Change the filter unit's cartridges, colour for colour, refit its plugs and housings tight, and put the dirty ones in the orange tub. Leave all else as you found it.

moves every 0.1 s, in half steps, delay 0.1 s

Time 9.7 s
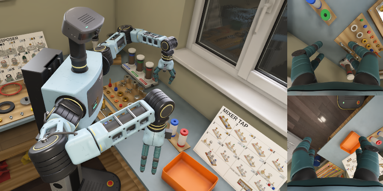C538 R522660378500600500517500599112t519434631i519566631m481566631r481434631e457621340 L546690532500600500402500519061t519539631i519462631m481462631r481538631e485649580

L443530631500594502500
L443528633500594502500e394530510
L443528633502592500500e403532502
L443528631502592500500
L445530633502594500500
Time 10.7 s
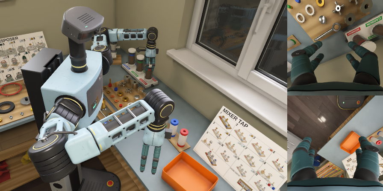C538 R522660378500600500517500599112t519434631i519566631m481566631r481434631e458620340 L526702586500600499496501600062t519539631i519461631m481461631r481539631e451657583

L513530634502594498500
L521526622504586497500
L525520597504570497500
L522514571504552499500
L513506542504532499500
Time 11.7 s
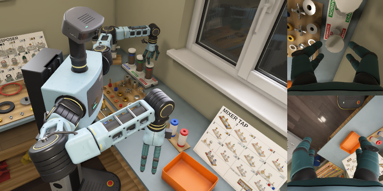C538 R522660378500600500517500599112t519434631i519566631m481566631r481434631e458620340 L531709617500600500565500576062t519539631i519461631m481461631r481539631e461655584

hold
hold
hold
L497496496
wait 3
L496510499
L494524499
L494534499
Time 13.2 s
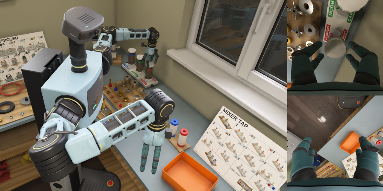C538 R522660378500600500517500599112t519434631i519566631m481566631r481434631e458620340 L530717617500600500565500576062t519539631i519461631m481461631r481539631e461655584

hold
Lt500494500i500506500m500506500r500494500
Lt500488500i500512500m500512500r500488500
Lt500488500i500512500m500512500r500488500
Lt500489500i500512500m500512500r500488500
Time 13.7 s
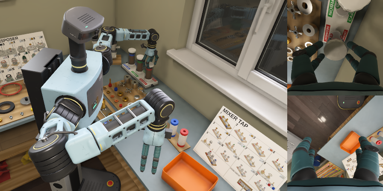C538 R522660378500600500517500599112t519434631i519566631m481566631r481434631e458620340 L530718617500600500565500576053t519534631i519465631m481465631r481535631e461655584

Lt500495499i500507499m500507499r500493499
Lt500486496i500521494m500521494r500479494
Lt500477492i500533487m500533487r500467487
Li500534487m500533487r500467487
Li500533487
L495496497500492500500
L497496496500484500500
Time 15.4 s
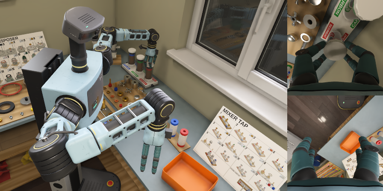C538 R523660378500600500517500599112t519434631i519566631m481566631r481434631e457621340 L530718617500600500540500592043t519530630i519471631m481471631r481529631e461656584

L497496496500462500500
L497496496500426500500
L495496497500394500500e502506500
L495496497500370500500
L495496497500358500500
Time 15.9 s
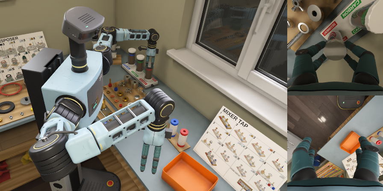C538 R523660378500600500517500599112t519434631i519566631m481566631r481434631e457621340 L530718617500600500501500600043t519530630i519471631m481471631r481529631e461655584

L495496497500354500500
L495496497500354500500
L495496497500354500500
L497496496500354500500e502502500
L497496496498354500500
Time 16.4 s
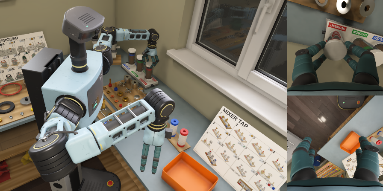C538 R523660378500600500517500599112t519434631i519566631m481566631r481434631e457620340 L530718617500600500418500557043t519529630i519471631m481471631r481529631e461655584

L497496494498354500500
L497496494500354500500
L497496494500354500500e498504498
L497496494500354500500
L497496496500354500500
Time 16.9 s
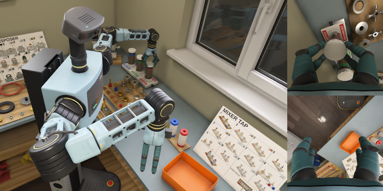C538 R522660378500600500517500599112t519434631i519566631m481566631r481434631e458621340 L530718617500600500407500463043t519529630i519471631m481471631r481529631e461656584

L497496496500354500500
L497496496500354500500
L497496496500354500500e502502500
L497496496500354500500
L497496496500354498500
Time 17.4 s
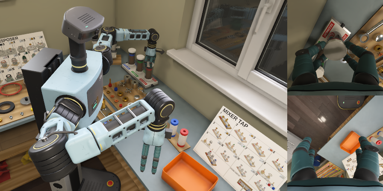C538 R522660378500600500517500599112t519434631i519566631m481566631r481434631e458620340 L530718617500600500479500402043t519529630i519471631m481471631r481529631e461656584

L497496496500354498500
L499496496500354498500e500504500
L499496496500356500500
L499496496500356500500
L497496496500358500500
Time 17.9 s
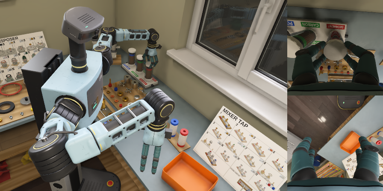C538 R522660378500600500517500599112t519434631i519566631m481566631r481434631e458621340 L530718617500600500570500428043t519529630i519471631m481471631r481529631e461656584

L498496498500372500500
L498496498500392500500t499484496i501526492m501525492r501475492e500508498
L498496498500426498500t500495499i500509498m500509498r500491498
L498496498500460498500t500501500i500499500m500499500r500501500
L497496496500502500500t500503500i500497500m500497500r500503500
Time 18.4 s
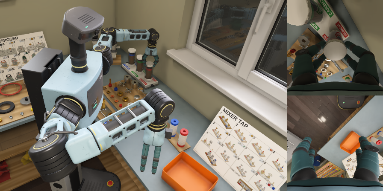C538 R522660378500600500517500599112t519434631i519566631m481566631r481434631e458621340 L530718617500600500600500492044t519530630i519470631m481471631r481529631e461657584

L498496498500538500500t500504500i500495500m500495500r500505500
L498498498500580500500t499507500i500493500m500492500r500508500
L498498498500612500500t499507501i500493500
L498498498500632500500t499504501i500496500m500496500r500504500
L498498498500642498500
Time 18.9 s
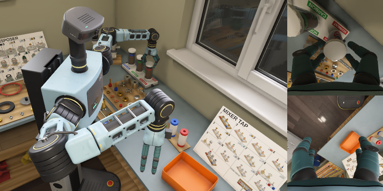C538 R522660378500600500517500599112t519434631i519566631m481566631r481434631e458620340 L530718617500600500590500457060t519538631i519462631m481463631r481537631e461656584

L498498498500644498500t500499500
L498498498500646498500e500502500
L498498498500646500500
L498498498500646500500
L498498498502646500500
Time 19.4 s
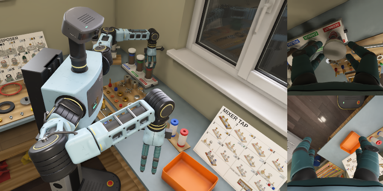C538 R522660378500600500517500599112t519434631i519566631m481566631r481434631e458621340 L530718617500600500515500401061t519538631i519462631m481462631r481538631e461656584

L498498498500646498500e500500500
L498498498500648498500
L498498498500648500500
L498498498500646500500
L498498498500646500500e500504498
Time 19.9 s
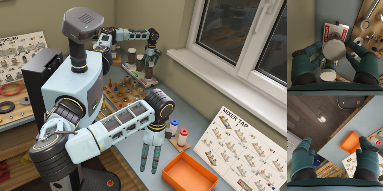C538 R522660378500600500517500599112t519434631i519566631m481566631r481434631e458621340 L530718617500600500425500434061t519538631i519462631m481462631r481538631e461656584

L498498498500646500500
L498498498500646498500
L498498498500646500500
L498498498500646500500
L498498498502646500500e504502501
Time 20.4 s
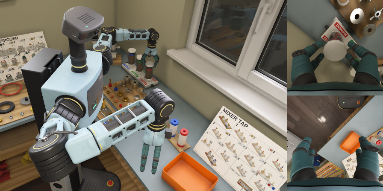C538 R522660378500600500517500599112t519434631i519566631m481566631r481434631e458620340 L530718617500600499404500527061t519538631i519462631m481462631r481538631e461656584

L498498498500646500500
L498498498500648498500
L498498498500644500500
L498498498500630500500
L500498498502608500500t500494500i500506500m500506500r500494500
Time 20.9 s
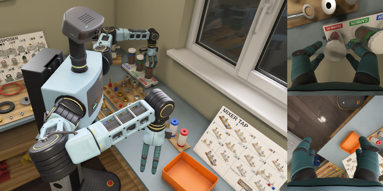C538 R522660378500600500517500599112t519434631i519566631m481566631r481434631e458620340 L530718617500600499469501595061t519538631i519462631m481462631r481538631e461656584

L500498498502570500500t500488500i500512500m500512500r500488500
Lt500488500i500512500m500512500r500488500
L498498498500514498500t500496500i500508500m500507500r500492500
Lt500493498i500510498m500511498r500487498e500508500
Lt500484495i500524492m500525492r500474492
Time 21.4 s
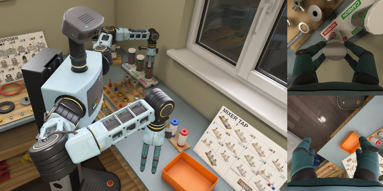C538 R522660378500600500517500599112t519434631i519566631m481566631r481434631e458620340 L530718617500600500508500600045t519531631i519470631m481469631r481532631e461655584

L498498498500500500500t500476492i500533487m500535486r500464486
hold
Lt499479493
L497496496500498500500
L499496496500484500500
L499496496500464500500
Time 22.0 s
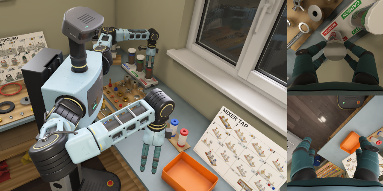C538 R522660378500600500517500599112t519434631i519566631m481566631r481434631e458621340 L530718617500600500508500600041t519529630i519472631m481471631r481530631e461656584

L499496496500426500500
L499496496500394500500
L500496498500368500500
L498496498500358500500e502504500
L498496498500354500500
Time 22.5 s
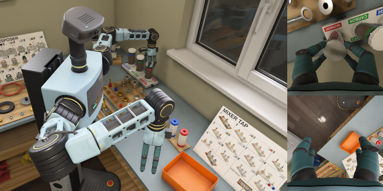C538 R522660378500600500517500599112t519434631i519566631m481566631r481434631e458621340 L530718617500600500460500592041t519529630i519472631m481471631r481530631e461655584

L498496498500354500500
L498496498498354500500
L498496498498352500500
L498496498498352500500e502502500
L498496498500352500500
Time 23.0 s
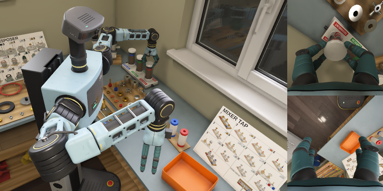C538 R522660378500600500517500599112t519434631i519566631m481566631r481434631e458620340 L530718617500600500401500517041t519529630i519472631m481471631r481530631e461656584

L497496496500354500500
L497496496500354500500
L495496497498352500500e502504500
L495496497498352500500
L495496497498352500500
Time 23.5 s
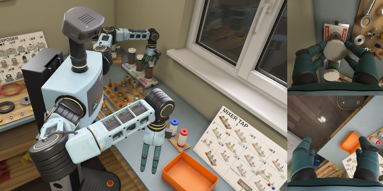C538 R522660378500600500517500599112t519434631i519566631m481566631r481434631e458621340 L530718617500600500425500433041t519529630i519471631m481470631r481530631e461656584

L495496497498354500500
L495496497500354500500
L495496497500354500500e498504498
L495496497500352500500
L497496496498352500500
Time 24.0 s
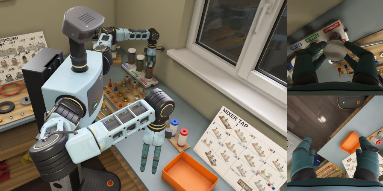C538 R523660378500600500517500599112t519434631i519566631m481566631r481434631e458620340 L530717617500600500525500403041t519529630i519471631m481470631r481530631e461656584

L497496494498352500500
L497496494500356498500e500506500
L497496494500370498500
L497496494500392498500t499485496i501525492m501526491r501474491
L497496494500426500500t500495499i500509498m500509498r500491498
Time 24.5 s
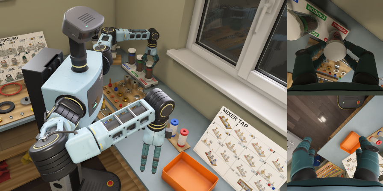C538 R522660378500600500517500599112t519434631i519566631m481566631r481434631e458620340 L530717617500600500594500467041t519529630i519471631m481471631r481530631e461656584

Lt500501500i500499500m500499500r500501500
L497496496500502500500t500503500i500497500m500497500r500503500
L497496496500538498500t500504500i500495500m500495500r500504500
L497496496500580498500t499507500i500492500m500492500r500507500
L497498496500614498500t499507501i500492500m500494500
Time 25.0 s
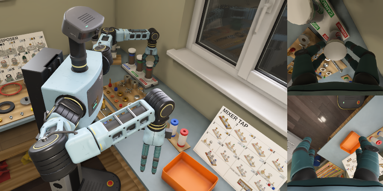C538 R522660378500600500517500599112t519434631i519566631m481566631r481434631e458620340 L530717617500600500600500495047t519532630i519469631m481468631r481533631e461656584

L498498498500634500500t499504501i500495500r500504500e502502500
L498498500500644500500i500498500m500499500r500501500
L498498500500646500500
L498498498500648500500
L498498498500648498500
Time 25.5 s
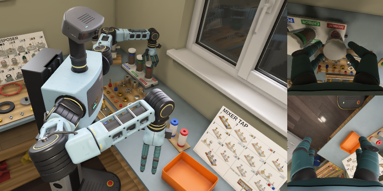C538 R522660378500600500517500599112t519434631i519566631m481566631r481434631e458620340 L530717617500600499559500419061t518538631i519461631m481462631r481538631e461656584

L498498498500648498500e500500500
L498498498500646498500
L498498498500646500500
L498498498502648500500
L498498498502648500500e502506500
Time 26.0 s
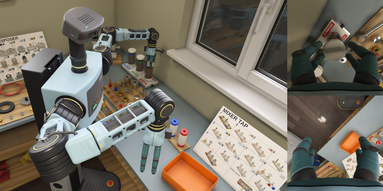C538 R522660378500600500517500599112t519434631i519566631m481566631r481434631e458621340 L530717617500600499464499407061t518538631i519461631m481462631r481538631e461656584

L498498498500648500500
L498498498500648500500
L498498498500648500500
L498498498500648500500
L498498498500648500500
